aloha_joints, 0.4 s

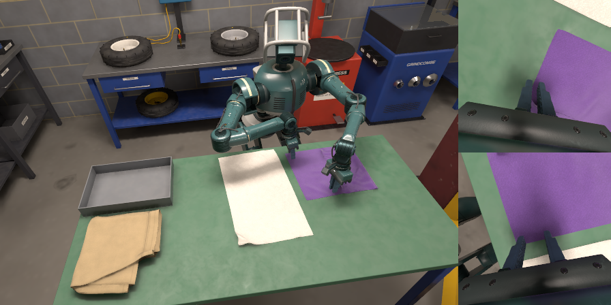R joints 86 43 -85 133 -93 83 15, 320 -88 863, 5 18 -98, 97 -25 1, 36. L joints 94 -4 -96 46 -84 83 -43, 583 -45 874, 8 -7 -99, -100 4 -9, 11. Torso joints 288. Base. Camera 1147 -696 1823, -69 24 -69, 37 93 -5
[1.649, -0.076, -1.671, 0.798, -1.458, 1.443, -0.744, 0.10, 1.509, 0.749, -1.487, 2.326, -1.628, 1.447, 0.255, 0.33, 0.288, 0.000, 0.000, 0.000]

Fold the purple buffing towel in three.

[1.640, -0.154, -1.659, 0.733, -1.439, 1.474, -0.796, 0.20, 1.503, 0.747, -1.492, 2.336, -1.639, 1.445, 0.269, 0.33, 0.288, 0.000, 0.000, 0.000]
